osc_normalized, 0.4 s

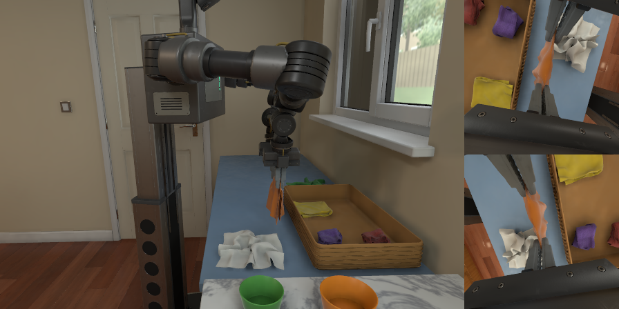R 376 -109 994, -3 14 -99, 98 20 0, 4. L 354 -9 992, 5 -26 -96, -98 -20 0, 4. Base. Camera 411 -1007 1299, -20 95 -22, 98 21 -2

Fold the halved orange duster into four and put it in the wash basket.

[0.000, 0.000, 0.000, 0.000, 0.000, 0.000, 1.00, 0.000, 0.000, 0.000, 0.000, 0.000, 0.000, 0.89, 0.000, 0.000, 0.000]
